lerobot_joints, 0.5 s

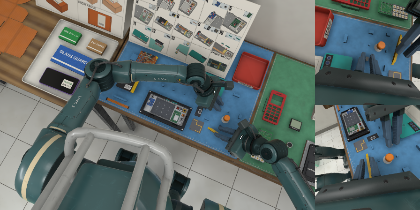R joints 58 79 -72 125 107 -47 -45, 372 -189 38, 15 67 -72, 98 -21 1, 17. L joints 76 6 -85 77 -90 58 -26, 468 -154 25, -2 -57 -82, -100 3 0, 14. Torso joints 316. Base. Camera 128 -62 949, 26 12 -96, 40 -92 -1
{"right_j1.pos": 57.7, "right_j2.pos": 78.7, "right_j3.pos": -71.7, "right_j4.pos": 124.9, "right_j5.pos": 106.5, "right_j6.pos": -47.0, "right_j7.pos": -45.4, "right_grip.pos": 15, "left_j1.pos": 76.5, "left_j2.pos": 5.8, "left_j3.pos": -84.9, "left_j4.pos": 76.7, "left_j5.pos": -89.6, "left_j6.pos": 58.4, "left_j7.pos": -25.8, "left_grip.pos": 13, "t1.pos": 315.9, "forward.pos": 0.0, "left.pos": 0.0, "turn_left.pos": 0.0}

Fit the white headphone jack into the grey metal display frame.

{"right_j1.pos": 57.7, "right_j2.pos": 78.7, "right_j3.pos": -71.7, "right_j4.pos": 124.9, "right_j5.pos": 106.5, "right_j6.pos": -47.0, "right_j7.pos": -45.4, "right_grip.pos": 42, "left_j1.pos": 76.4, "left_j2.pos": 5.9, "left_j3.pos": -85.2, "left_j4.pos": 77.0, "left_j5.pos": -90.2, "left_j6.pos": 57.8, "left_j7.pos": -24.6, "left_grip.pos": 7, "t1.pos": 315.9, "forward.pos": 0.0, "left.pos": 0.0, "turn_left.pos": 0.0}
